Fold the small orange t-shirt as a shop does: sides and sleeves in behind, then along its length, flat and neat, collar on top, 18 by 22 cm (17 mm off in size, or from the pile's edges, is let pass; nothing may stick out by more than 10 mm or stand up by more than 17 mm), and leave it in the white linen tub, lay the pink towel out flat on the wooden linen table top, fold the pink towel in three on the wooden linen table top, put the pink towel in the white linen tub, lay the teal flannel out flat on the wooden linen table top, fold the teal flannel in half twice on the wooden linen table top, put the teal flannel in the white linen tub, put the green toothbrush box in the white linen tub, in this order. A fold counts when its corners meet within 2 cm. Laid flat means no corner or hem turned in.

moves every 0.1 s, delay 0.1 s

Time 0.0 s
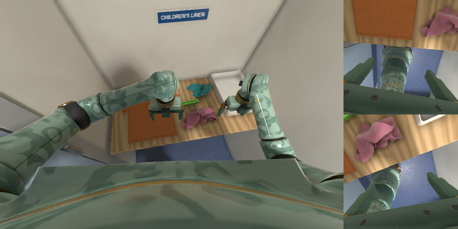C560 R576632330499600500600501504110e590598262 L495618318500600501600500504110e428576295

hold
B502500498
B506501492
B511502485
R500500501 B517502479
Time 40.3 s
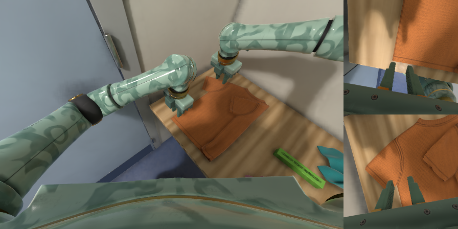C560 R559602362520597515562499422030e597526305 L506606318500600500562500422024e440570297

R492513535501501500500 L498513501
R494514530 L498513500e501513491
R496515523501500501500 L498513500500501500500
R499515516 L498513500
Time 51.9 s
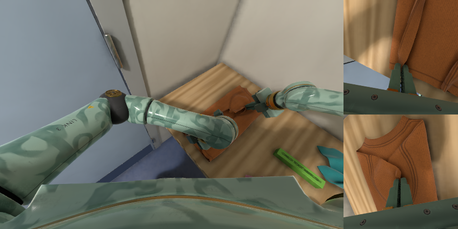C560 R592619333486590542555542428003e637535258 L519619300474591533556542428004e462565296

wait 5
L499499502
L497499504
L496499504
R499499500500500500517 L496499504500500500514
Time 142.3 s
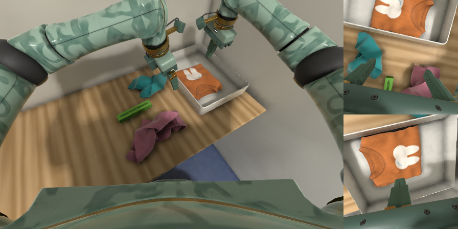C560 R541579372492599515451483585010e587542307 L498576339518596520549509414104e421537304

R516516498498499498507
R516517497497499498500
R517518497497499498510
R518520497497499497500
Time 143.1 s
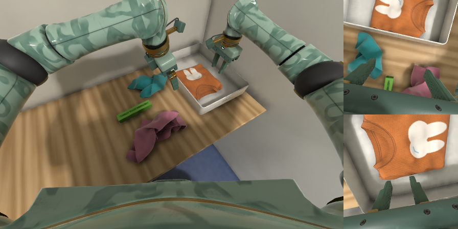C560 R555595370499600506448495585038e591548304 L498576339518596520549509414104e421537304

R504521498498499497500
R501519499
R499516499
R497513498
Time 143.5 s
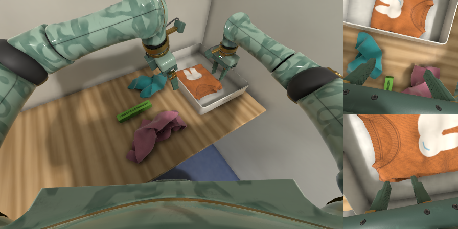C560 R557605369503600502446500584044e589552304 L498576339518596520549509414104e421537304

R496510498500499500500
R495508497
R495507497
R496506497
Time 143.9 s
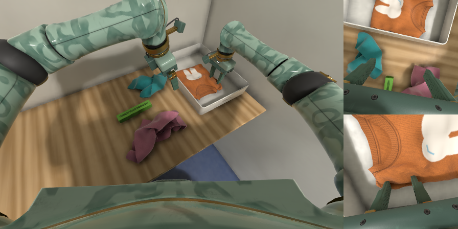C560 R555610369503600502446500584044e588555303 L498576339518596520549509414104e421537304

R497505498
R498504498
R498504498
R499503499
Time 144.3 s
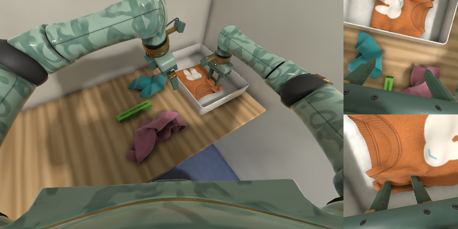C560 R554612368503600502446500584044e587556303 L498576339518596520549509414104e421537304

R499502499
R499502499
R499502499
hold
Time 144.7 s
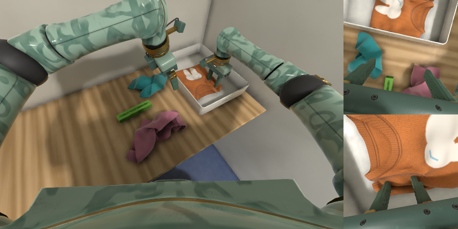C560 R554613368503600502446500584044e587557303 L498576339518596520549509414104e421537304

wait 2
R500499499
R500498500
R500497500
R501496500
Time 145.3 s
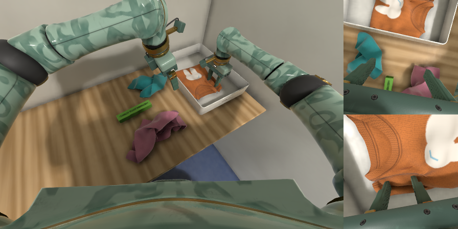C560 R553613368503600502446500584044e587557303 L498576339518596520549509414104e421537304

R502495500
R503494501
R505493502
R507491503
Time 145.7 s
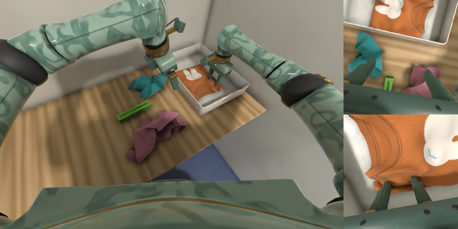C560 R554611368503600502446500584044e587556303 L498576339518596520549509414104e421537304

R507489504
R506483504502501497500
R505476504504501494500
R503472504504500494500
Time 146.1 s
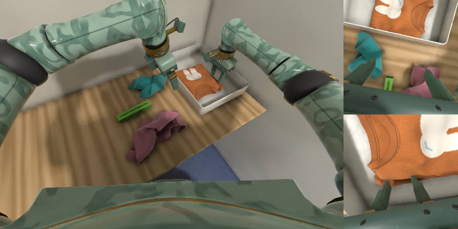C560 R557607370504600503446500584044e588553304 L498576339518596520549509414104e421537304

R501472503503499495500
R498474503
R496477502
R495480501
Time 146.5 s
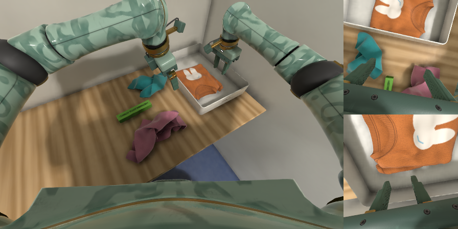C560 R558595371511599508446499584044e589548305 L498576339518596520549509414104e421537304

R495483502
R495486502
R494488501
R494490500
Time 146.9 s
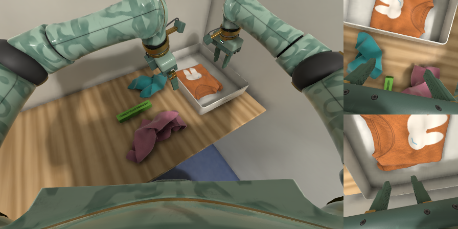C560 R555588372511599508446500584044e587543307 L498576339518596520549509414104e421537304

R495491500
R497494500
hold
hold
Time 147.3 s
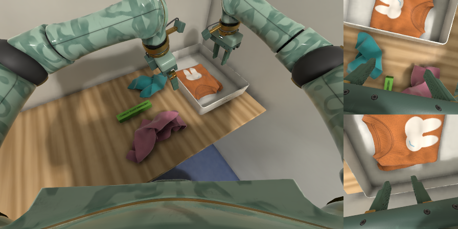C560 R553584373511599508446500584044e585541308 L498576339518596520549509414104e421537304

hold
R503506498
R506513498499500501503
R508518497498500502500
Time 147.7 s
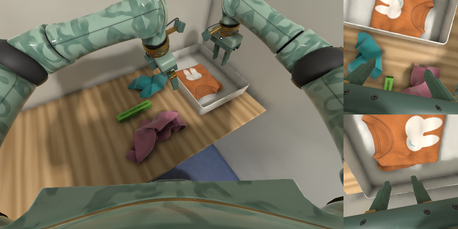C560 R554586372511599507446500584045e586542307 L498576339518596520549509414104e421537304

R509520497499500503500
R510524497499500503500
R510526497498500503507
R508527497497500504500
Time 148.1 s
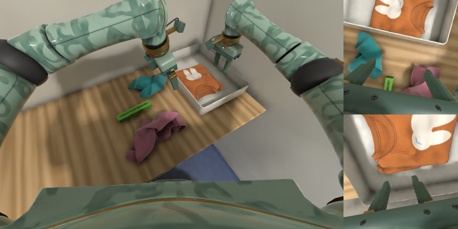C560 R558596371507600505446500584054e588547305 L498576339518596520549509414104e421537304

R506526497498500504500
R503524498499500502500
R501521499
R499518500
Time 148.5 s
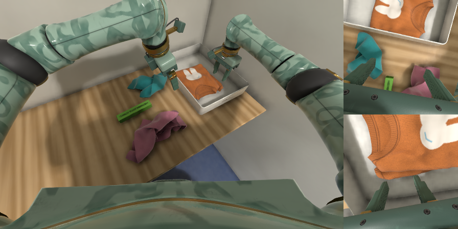C560 R560607371503600502446500584054e589553304 L498576339518596520549509414104e420537304

R500514500
R500511499
R500508499
R499505500
